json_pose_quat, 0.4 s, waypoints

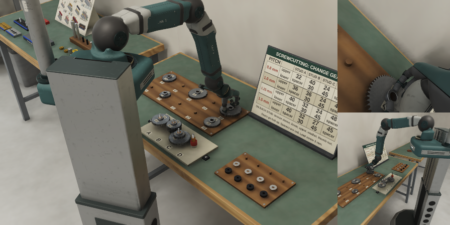R 560 -245 15, 1 0 -100, 88 -47 1, 12, tips 18 27 107, 18 65 109, 7 43 65. Base. Camera -1077 -696 1173, 75 35 -56, 36 -93 -9
{"arm": {"position": [0.560, -0.245, 0.015], "rotation": [0.003, 0.856, 0.517, 0.002], "gripper": 0.012, "thumb": [0.018, 0.027, 0.107], "index": [0.018, 0.065, 0.109], "middle": [0.007, 0.043, 0.065]}, "base": [0.000, 0.000, 0.000]}

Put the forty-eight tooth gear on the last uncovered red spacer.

{"arm": {"position": [0.555, -0.244, 0.028], "rotation": [0.002, 0.856, 0.517, 0.003], "gripper": 0.000, "thumb": [0.019, 0.048, 0.097], "index": [0.022, 0.044, 0.096], "middle": [0.007, 0.044, 0.063]}}
